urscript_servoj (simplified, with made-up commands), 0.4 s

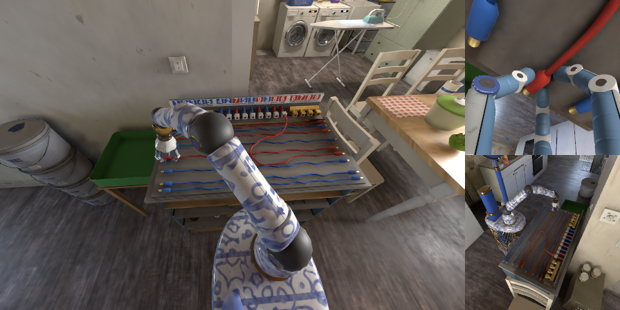R joints -40 46 2 73 10 53 -154, 485 431 33, -1 22 -98, -99 -17 -3, 25, tips 0 -19 147, 20 12 146, -16 9 147. Torso joints 496. Base. Head -4 53. Camera 13 144 653, 60 -4 -80, -7 -100 0
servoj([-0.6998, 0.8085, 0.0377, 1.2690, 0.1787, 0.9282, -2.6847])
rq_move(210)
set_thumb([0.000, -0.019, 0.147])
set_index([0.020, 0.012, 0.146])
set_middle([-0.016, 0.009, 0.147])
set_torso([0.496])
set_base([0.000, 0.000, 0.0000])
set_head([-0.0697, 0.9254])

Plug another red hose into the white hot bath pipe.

servoj([-0.6974, 0.8190, 0.0432, 1.2719, 0.1840, 0.9096, -2.6905])
rq_move(255)
set_thumb([0.000, -0.002, 0.138])
set_index([0.000, 0.000, 0.135])
set_middle([0.006, -0.004, 0.133])
set_base([0.000, 0.000, 0.0006])
